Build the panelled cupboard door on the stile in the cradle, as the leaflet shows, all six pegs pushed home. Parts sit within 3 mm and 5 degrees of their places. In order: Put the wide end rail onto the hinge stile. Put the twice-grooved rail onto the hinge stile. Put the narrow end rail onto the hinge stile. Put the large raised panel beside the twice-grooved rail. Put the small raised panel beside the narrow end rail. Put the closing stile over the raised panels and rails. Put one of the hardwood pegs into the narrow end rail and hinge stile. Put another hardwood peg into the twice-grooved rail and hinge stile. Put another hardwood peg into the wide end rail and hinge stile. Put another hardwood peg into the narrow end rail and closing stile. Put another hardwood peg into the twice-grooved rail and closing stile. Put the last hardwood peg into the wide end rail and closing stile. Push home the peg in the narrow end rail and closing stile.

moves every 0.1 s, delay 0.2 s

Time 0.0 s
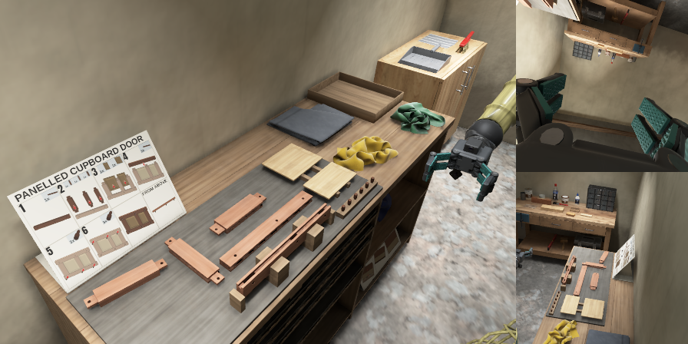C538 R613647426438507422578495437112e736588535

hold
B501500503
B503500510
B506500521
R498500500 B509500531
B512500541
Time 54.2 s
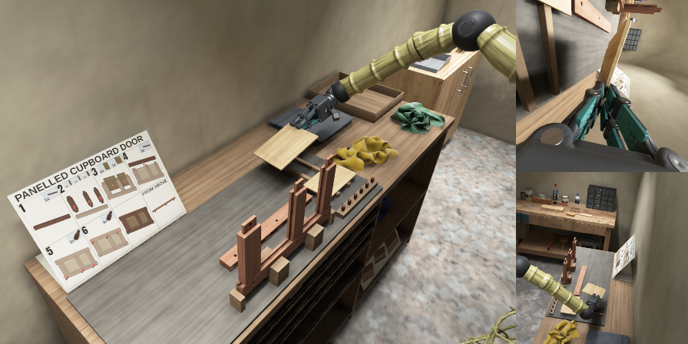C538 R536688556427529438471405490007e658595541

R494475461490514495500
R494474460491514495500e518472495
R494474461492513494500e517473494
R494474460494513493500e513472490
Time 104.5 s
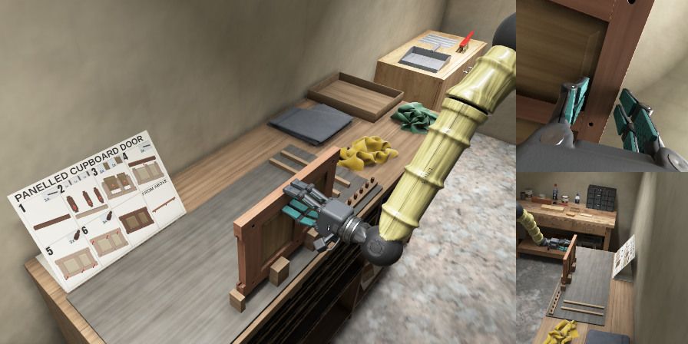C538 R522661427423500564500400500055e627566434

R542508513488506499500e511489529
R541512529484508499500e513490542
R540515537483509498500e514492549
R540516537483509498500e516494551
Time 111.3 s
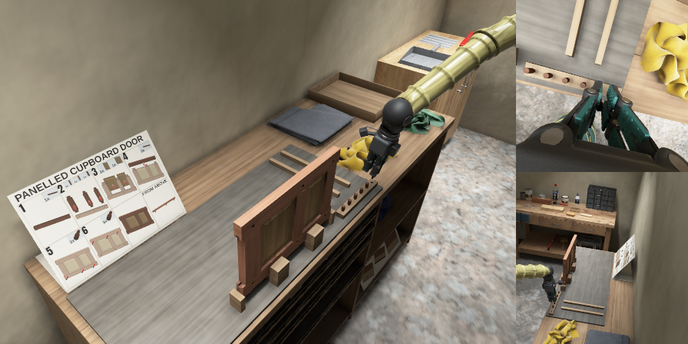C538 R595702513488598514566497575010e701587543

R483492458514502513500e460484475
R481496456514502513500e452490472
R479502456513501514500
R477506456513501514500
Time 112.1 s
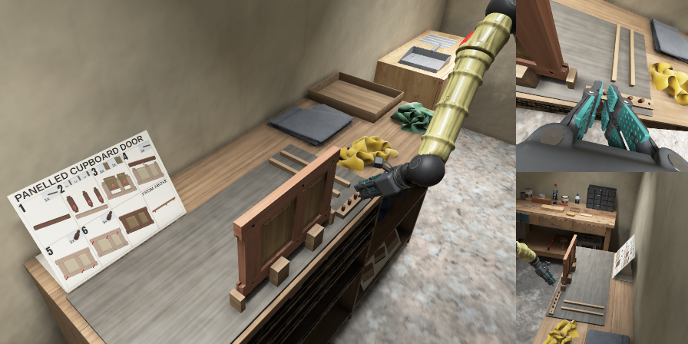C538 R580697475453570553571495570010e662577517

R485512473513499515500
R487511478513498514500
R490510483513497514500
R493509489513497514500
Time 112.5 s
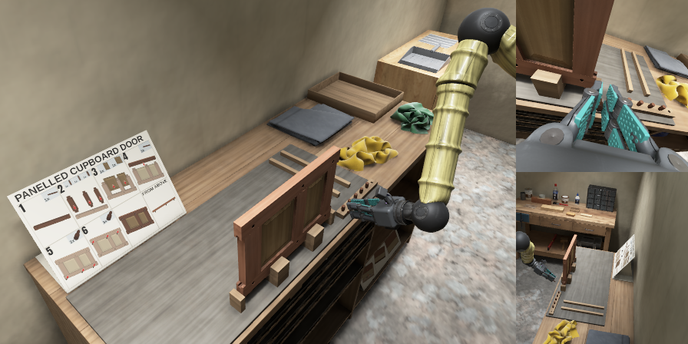C538 R572702460440548564572498570010e640586499

R495510493513496514500e475525474
R495510496512496514500e476523469
R496510498512497513500e475516458
R494506500510497510500e481511463
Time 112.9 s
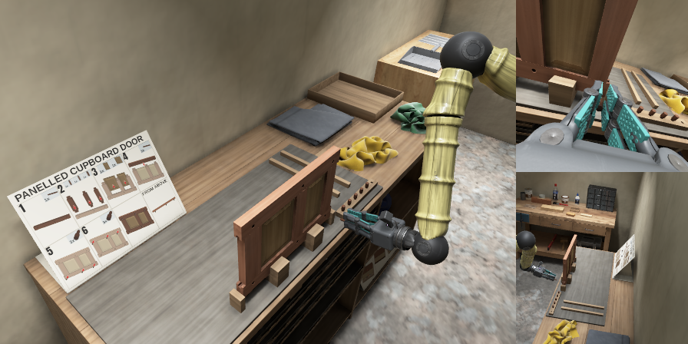C538 R568706454429522567568500573010e627596484

R491503504506498507500e490508480
R490501508
R492501509501500501500
R494500506
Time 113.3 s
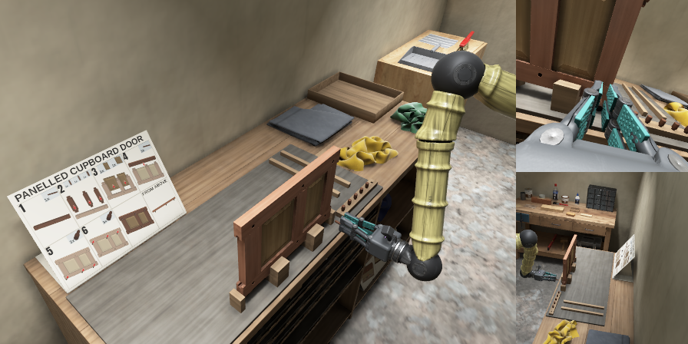C538 R565709454424501565565500576010e619601471

R496500502
R498500501
R500500501
hold
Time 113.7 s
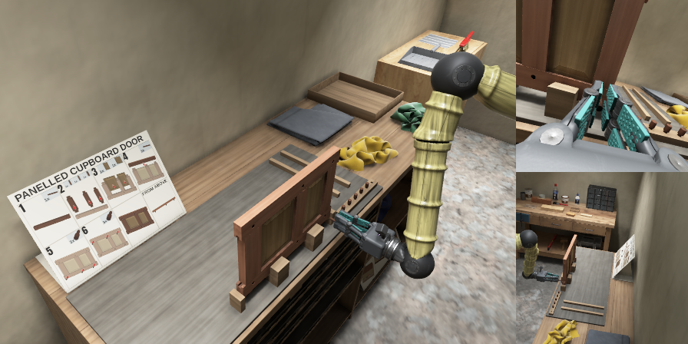C538 R563709457424499565565500576010e619601471

hold
hold
hold
R495499503
R491499507500501500500
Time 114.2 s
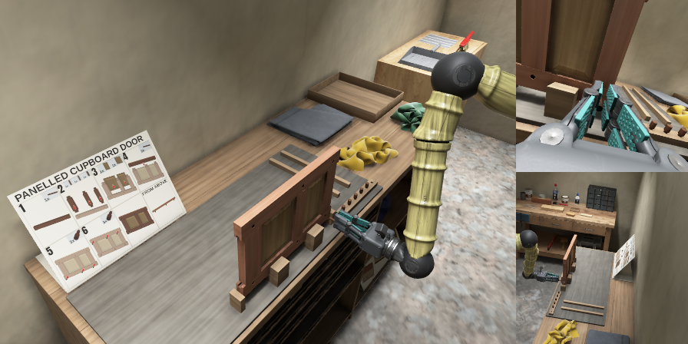C538 R562710457424500565565500576010e619601471

R491499508
R493500507
R495499504
hold
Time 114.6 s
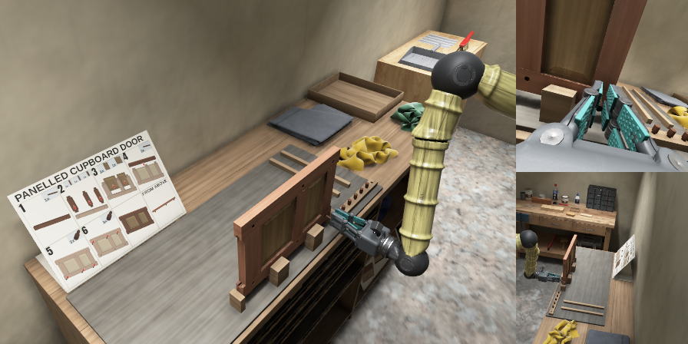C538 R560709459425500566566500575010e619601472

hold
R496499504
R492499507
R493500506
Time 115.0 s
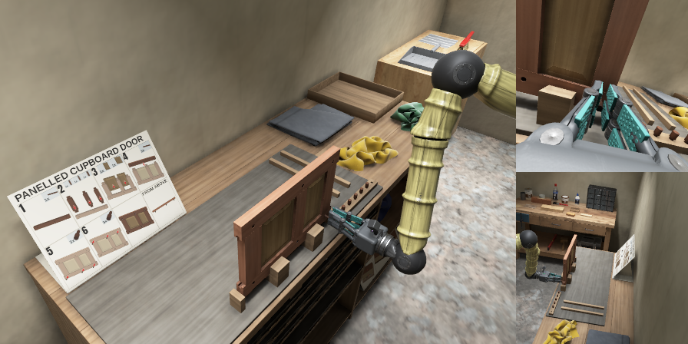C538 R558709460425500566566500575010e620601472

R496500503
R497500503
R497500503
hold
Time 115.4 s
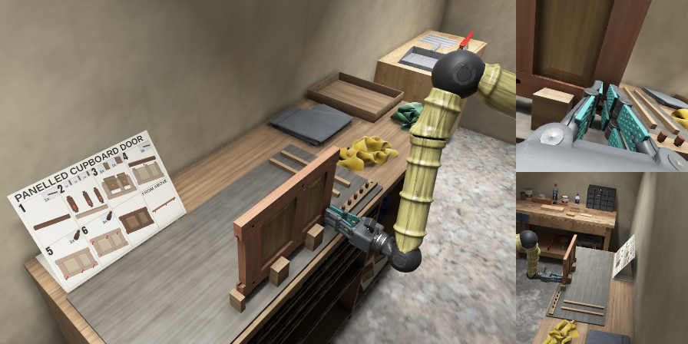C538 R556709462424500566566500576010e620601472

hold
hold
R498500501500500500517
hold
R499500501
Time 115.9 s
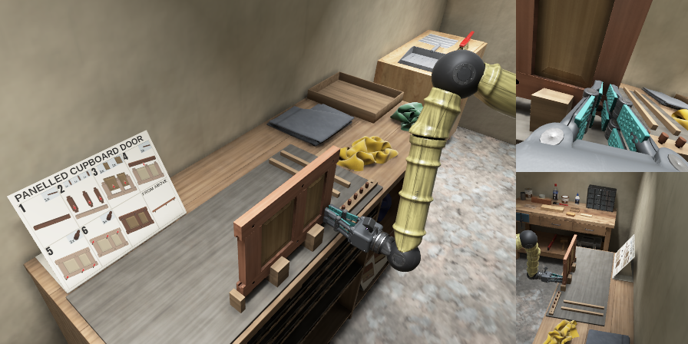C538 R556709463424500565565500576010e620601472

hold
hold
hold
R513499489
R524498480499501498500
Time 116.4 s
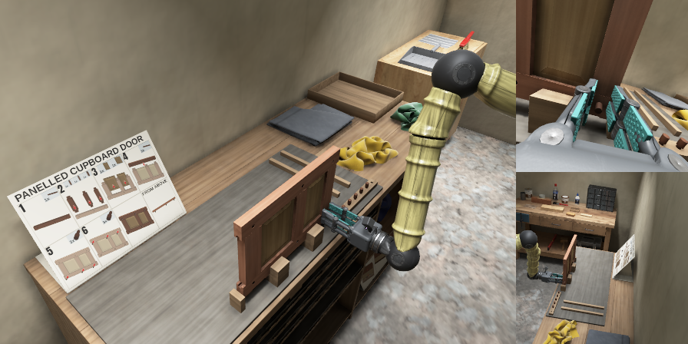C538 R555709463424500565565500576028e620601473

R524496483495502495500
R516495494492503492500e511487516
R511494502489504490500
R510494506488505488500
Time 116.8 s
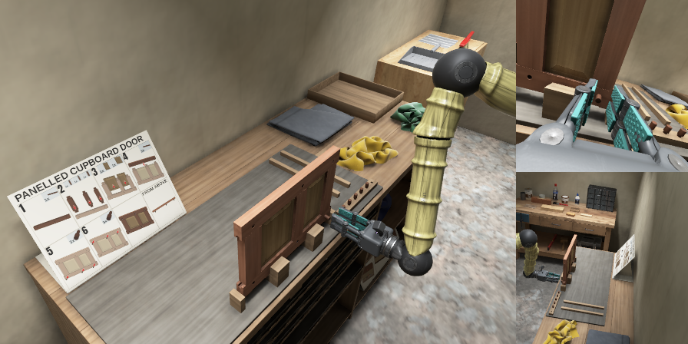C538 R563709457425504566566500575028e620599472

R509492506488505488500
R508492505487505488500
R508493506487505487500
R508494508487504487500
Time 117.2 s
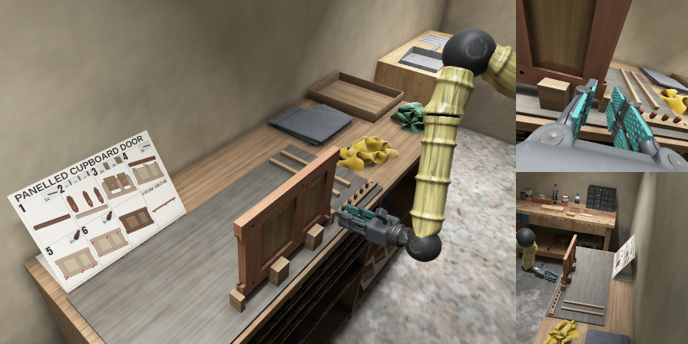C538 R567706459432527568571501570028e628590483

R508495510487503487500
R507495513488503487500
R505498518488503487500e529492532
R503499522487502487500
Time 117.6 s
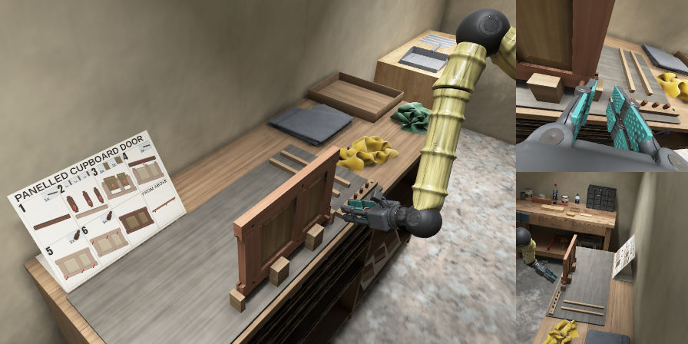C538 R570703463444552565576499566028e639582495

R503502527487501487500
R502503531487500487500
R502504534487499487500
R504505535487499487500e533506532
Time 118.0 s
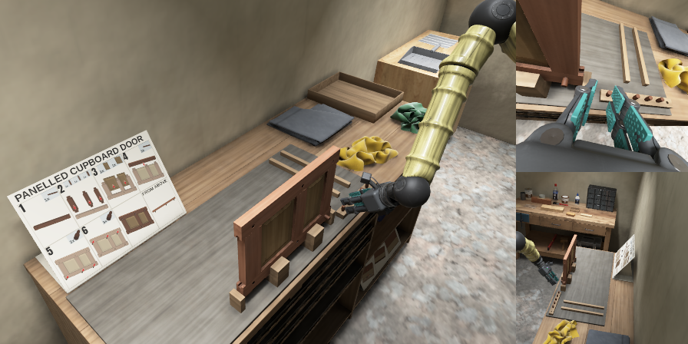C538 R572703472458572555577496564028e652579508

R507505536487498488500e533509531
R511504536487497488500e534510531
R515503535487497488500e536512531
R519503535486497489500e537515530
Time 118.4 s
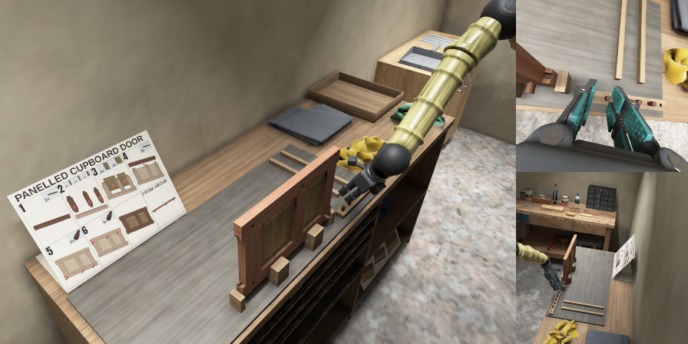C538 R574705487473588539575493566028e665581522

R523503535486496490500e540517530
R525502535486495490500e540519529
R526503533486495490500e537522526
R524504530487496491500e530521520
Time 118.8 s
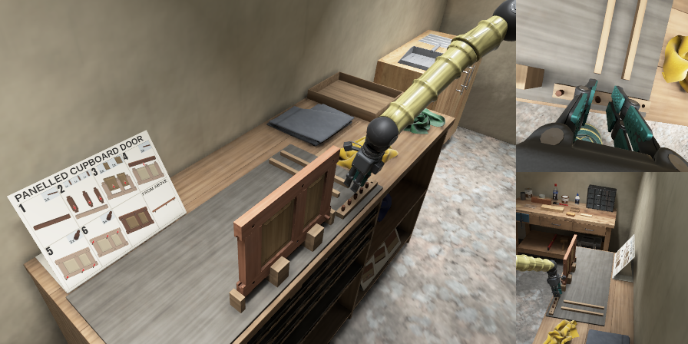C538 R580707501485596522571495570028e682587535

R517507521491497494500e520516513
R508509510495499497500e507511506
R503508503e500506502
R501505500e498503500
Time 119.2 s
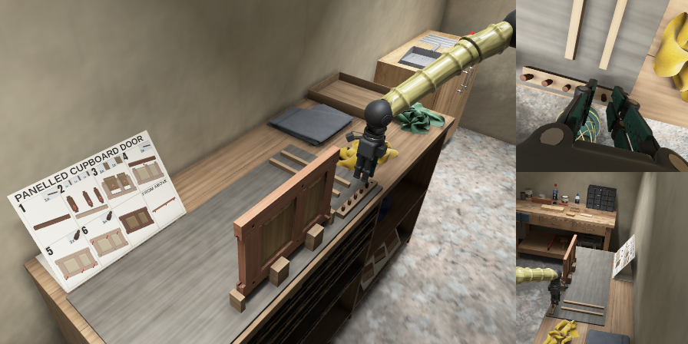C538 R591709515498600501565500576028e695596544

hold
hold
hold
hold
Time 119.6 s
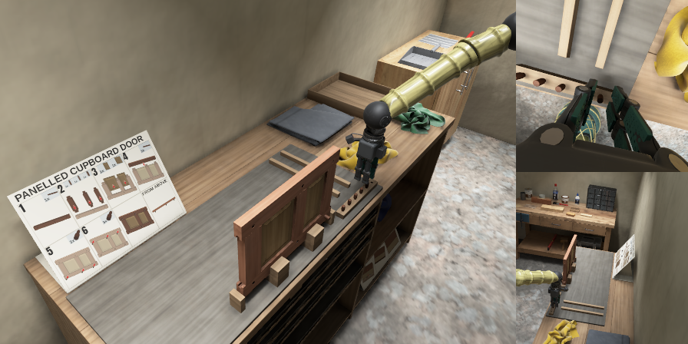C538 R592711516499600500565501576028e695597545

R500506499
R500513500
R501516500
R500514500500499500500
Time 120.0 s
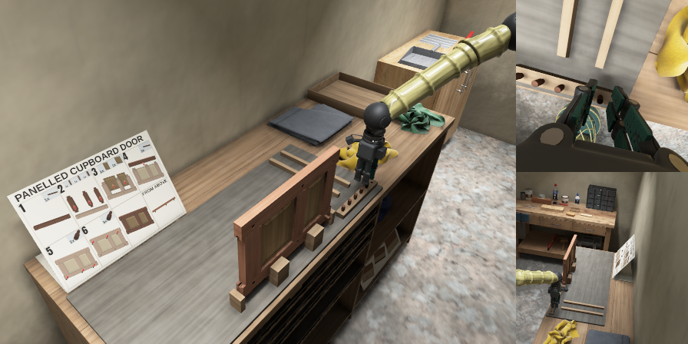C538 R592712516499600500565501576028e694597545

R501508500
hold
R500500499
R500500499500500500472
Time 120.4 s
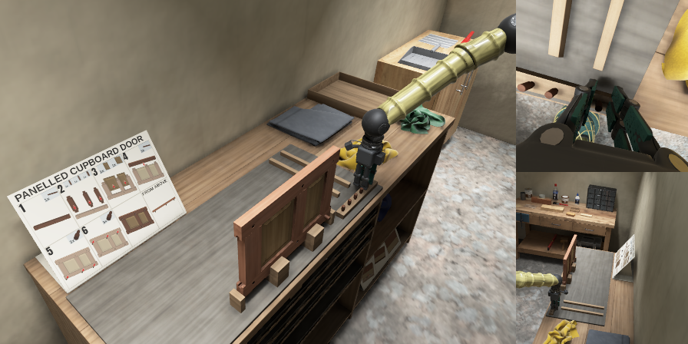C538 R592718517500600500565500576028e692599545

hold
hold
hold
R500498500
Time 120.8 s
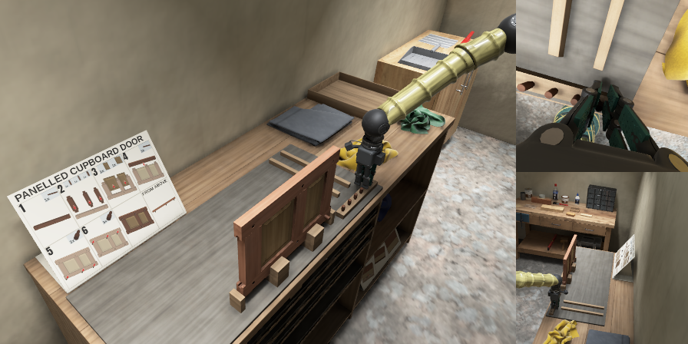C538 R592718516500600500565500576011e692600545

R500492500e503499501
R500485499e505496501
R500481499e505494500
R500481499e504493499
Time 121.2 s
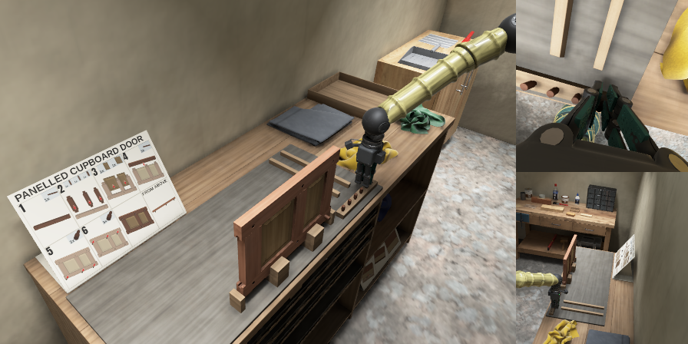C538 R592717517500600500565500576010e693599545

R499488499e504496500
hold
hold
R500500500
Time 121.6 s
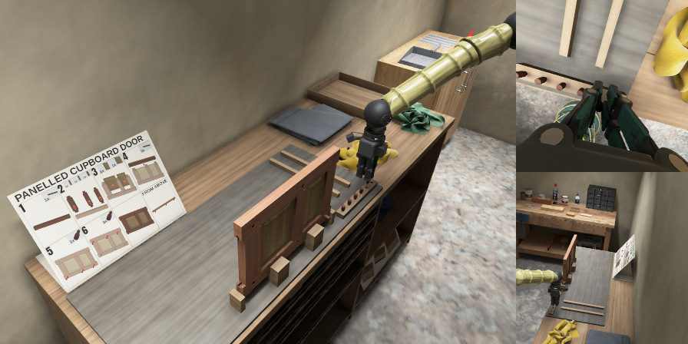C538 R592710516500600500565501576010e695597545

hold
R501494491503500503500
R501485475508500509500
R502477462512500513500e504473491
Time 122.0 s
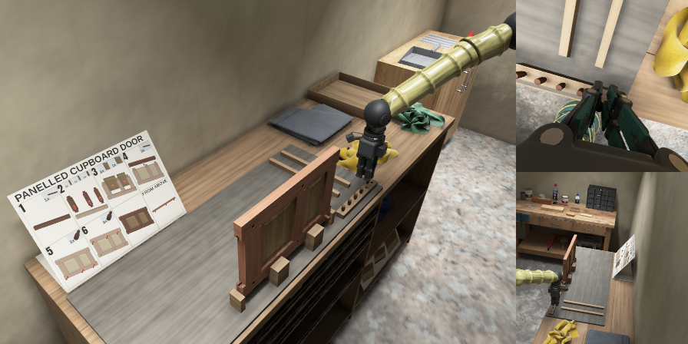C538 R592710516499600500565500576010e695597545

R503475458513501514500e500473489
R501477459513501514500e494474487
R498480460513500513500e486476484
R494485460512500513500e477481481
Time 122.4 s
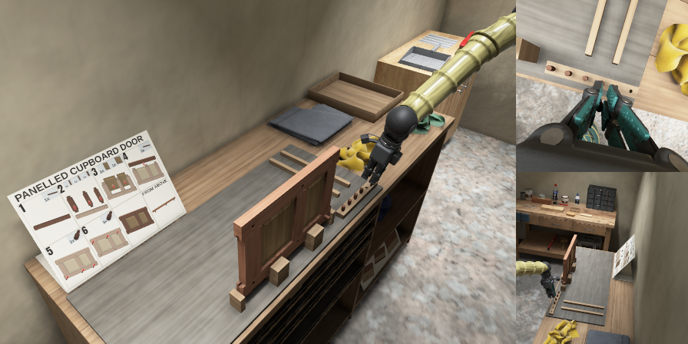C538 R593702503483597515565500576010e697587542

R490487458513500513500e467484478
R486491457513500513500
R481496457514501513500
R477500457514501513500e440498462
